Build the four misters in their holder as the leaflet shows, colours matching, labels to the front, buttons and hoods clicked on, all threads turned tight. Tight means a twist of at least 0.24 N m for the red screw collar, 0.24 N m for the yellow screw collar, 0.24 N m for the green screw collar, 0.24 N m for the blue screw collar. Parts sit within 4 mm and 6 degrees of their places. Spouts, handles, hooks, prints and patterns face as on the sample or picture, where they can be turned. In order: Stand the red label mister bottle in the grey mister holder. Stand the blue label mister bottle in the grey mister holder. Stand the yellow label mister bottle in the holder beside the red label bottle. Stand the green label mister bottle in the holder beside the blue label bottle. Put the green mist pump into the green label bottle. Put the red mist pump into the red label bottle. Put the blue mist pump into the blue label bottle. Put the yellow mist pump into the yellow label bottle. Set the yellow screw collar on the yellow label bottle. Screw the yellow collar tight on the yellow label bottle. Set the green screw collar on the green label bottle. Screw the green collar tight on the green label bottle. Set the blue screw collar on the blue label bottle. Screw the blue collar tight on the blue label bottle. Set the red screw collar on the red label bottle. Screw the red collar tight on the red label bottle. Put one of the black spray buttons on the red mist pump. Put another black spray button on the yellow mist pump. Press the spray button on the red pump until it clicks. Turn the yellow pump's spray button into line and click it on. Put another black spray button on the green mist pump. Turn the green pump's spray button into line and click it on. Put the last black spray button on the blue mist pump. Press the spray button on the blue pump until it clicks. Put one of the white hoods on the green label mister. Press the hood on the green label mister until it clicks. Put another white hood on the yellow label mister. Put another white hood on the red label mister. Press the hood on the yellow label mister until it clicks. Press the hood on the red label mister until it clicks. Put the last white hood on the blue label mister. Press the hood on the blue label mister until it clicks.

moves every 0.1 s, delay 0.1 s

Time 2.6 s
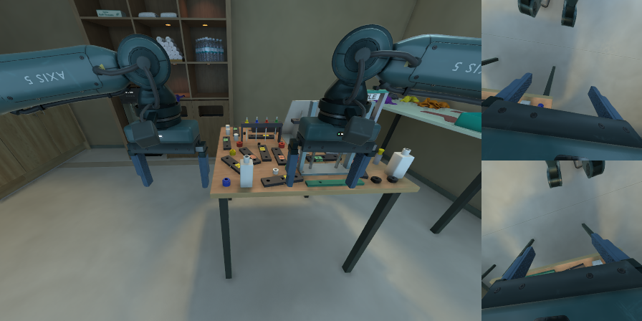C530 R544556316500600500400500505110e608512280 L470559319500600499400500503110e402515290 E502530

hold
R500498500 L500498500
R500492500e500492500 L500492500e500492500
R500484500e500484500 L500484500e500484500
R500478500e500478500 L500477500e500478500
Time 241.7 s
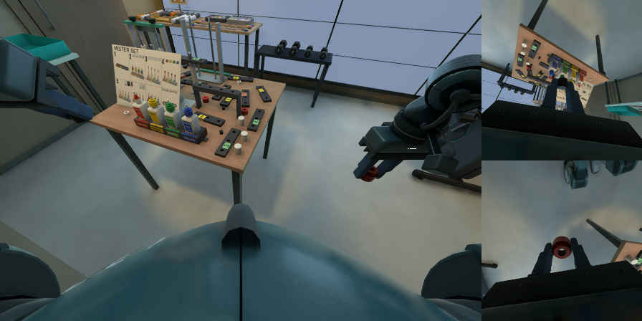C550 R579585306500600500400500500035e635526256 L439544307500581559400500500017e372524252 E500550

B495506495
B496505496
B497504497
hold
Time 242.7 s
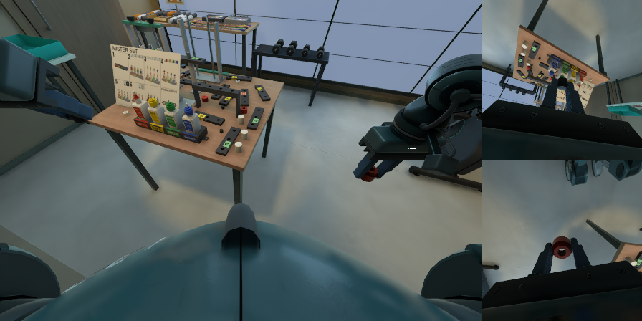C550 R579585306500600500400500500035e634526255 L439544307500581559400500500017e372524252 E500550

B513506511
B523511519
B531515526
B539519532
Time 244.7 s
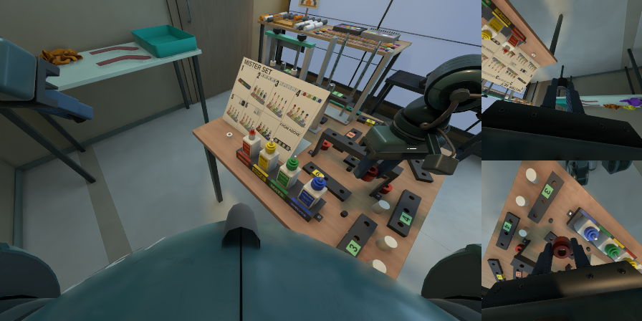C550 R579585305500600500400500500035e635526253 L439544307500581559400500500017e372524251 E500550

hold
hold
hold
hold
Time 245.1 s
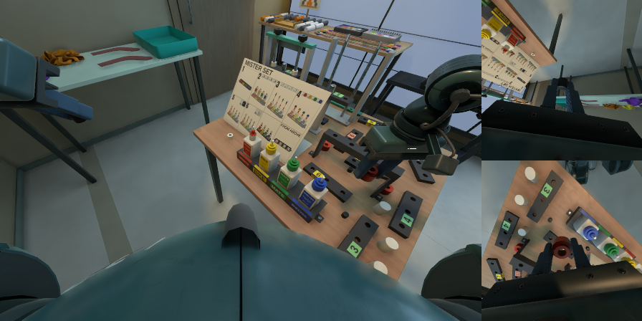C550 R579585306500600500400500500035e634526255 L439543307500581559400500500017e372524252 E500550

hold
hold
R495500504
R488500510e494496517
R478501520
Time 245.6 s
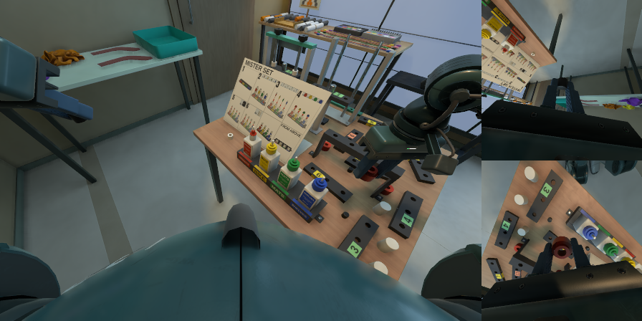C550 R578585306500600500400500500035e634526256 L439543307500581559400500500017e372524252 E500550

R469502529
R462501535
R459501537
R458501538e462486545
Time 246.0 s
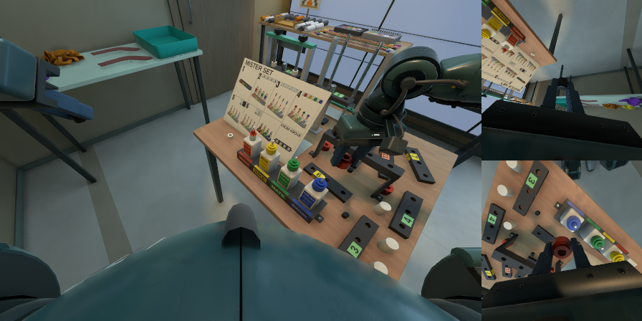C550 R566586317500600500400500500035e625520272 L439544307500581559400500500017e372524252 E500550

R457501539e459489542
R458501538e458494538
R458502538e457499535
R458501538500500501500e456502532
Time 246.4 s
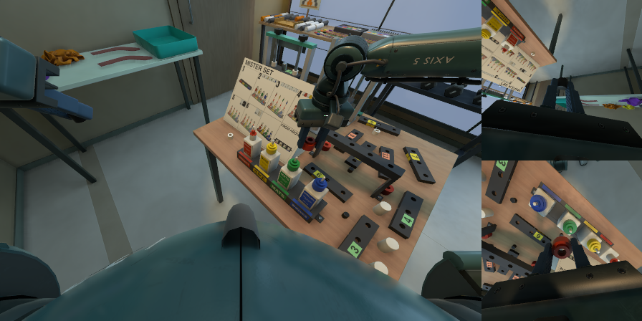C550 R549586333500600500400500500035e608515290 L439543307500581559400500500017e372524252 E500550

R458501538e454505529
R459501538501501501500e452507526
R460502538e451509522
R462502536
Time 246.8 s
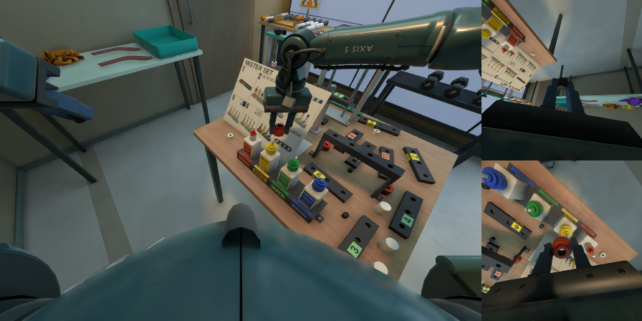C550 R531587349500600499400500501035e588517303 L439544307500581559400500500017e372524252 E500550

R465501533
R475500524
R485500516
R494500508
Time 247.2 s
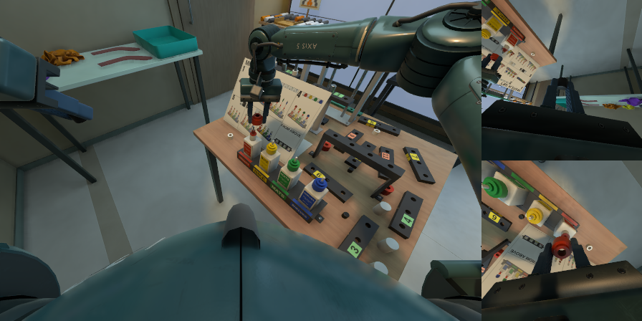C550 R517588362499600500400499501035e569522309 L439544307500581559400500500017e372524252 E500550

R499499503500500500500
R501499501
hold
R501501500
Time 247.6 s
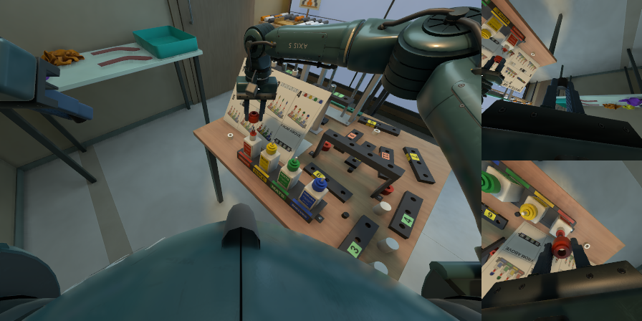C550 R515588365499600500400499501035e566523310 L439544307500581559400500500017e372524252 E500550

R502506501501500499500
R503513502503500499500
R503521501504500499500
R502526501504500500500
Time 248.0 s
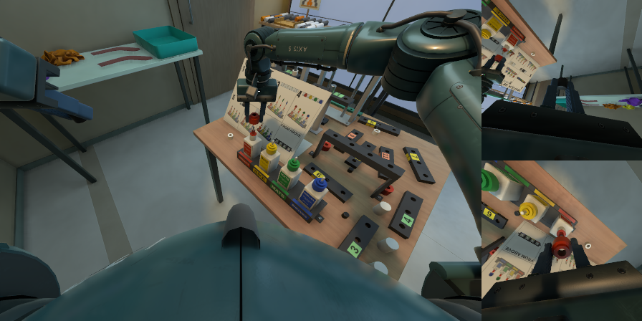C550 R516590365500600502400500501035e567524310 L439544307500581559400500500017e372524252 E500550

R501524500
R500518500502500500500
R500513499503500500500
R500509497505501500500
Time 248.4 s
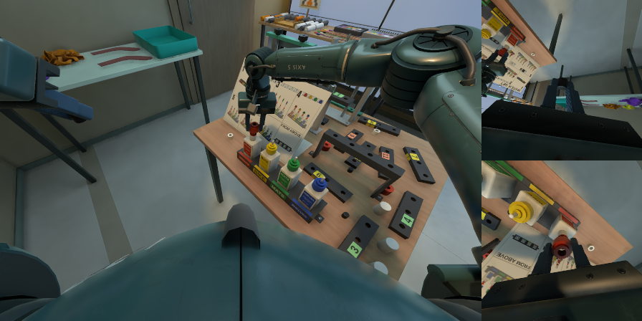C550 R516600365500600506400500501035e568528311 L439544307500581559400500500017e372524252 E500550

R500506498504507501500
R499505500501514501500
R499504501500518502500
R500503501500518502500
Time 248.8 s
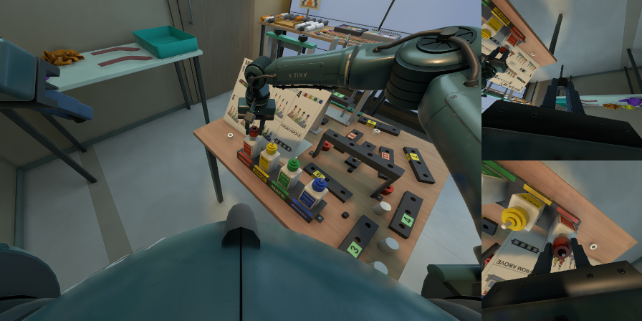C550 R516603365501599511401499511035e570528311 L439544307500581559400500500017e372524252 E500550

R501501501500518502500e497496500
R500501501499518502500
R500501501500517502500
R500501501500517502500
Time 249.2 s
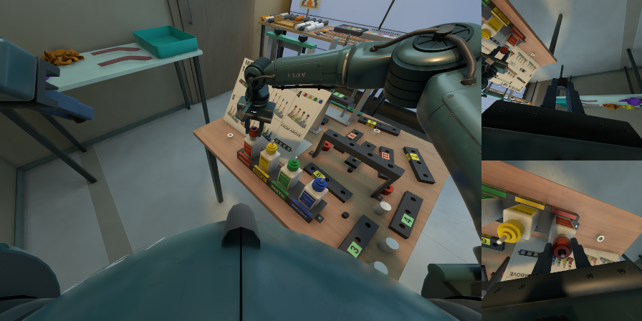C550 R516603365501599510407497537035e569527311 L439544307500581559400500500017e372524252 E500550

R500501501500518502500
R500502501500518501500
R499501501500518501500
R499500501499516502500
